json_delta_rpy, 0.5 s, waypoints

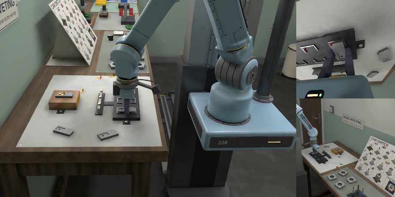R 139 -371 27, -1 0 -100, 100 0 -1, 27. Camera 950 -388 510, -87 9 -48, 8 100 5

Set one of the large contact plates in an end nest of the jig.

{"arm": {"position": {"x": 0.9, "y": 0.5, "z": -1.0}, "rotation": {"roll": 0.0, "pitch": -0.1, "yaw": 0.0}, "grip": 0.58}}
